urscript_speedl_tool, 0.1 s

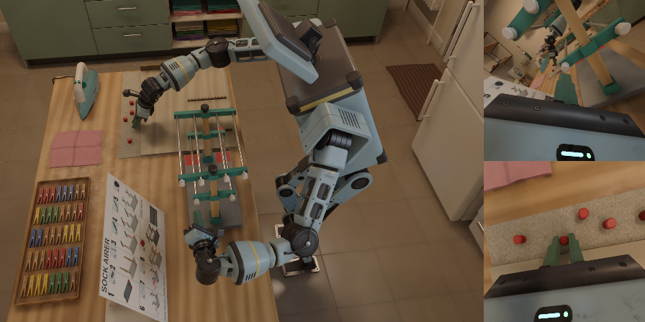R -436 1364 1386, -47 88 -7, -14 0 99, 17. L -124 1226 827, -22 7 97, 64 76 9, 0. Base. Camera 1384, 1 76 65, 100 -2 0

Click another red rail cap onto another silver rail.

speedl(in_tool([-0.001, -0.050, -0.146, 0.35, -0.03, 0.24]), a=5) # right
rq_move(255) # right
speedl(in_tool([0.000, 0.000, 0.000, 0.00, 0.00, 0.00]), a=5) # left
rq_move(255) # left
set_base([0.000, 0.000, 0.00])
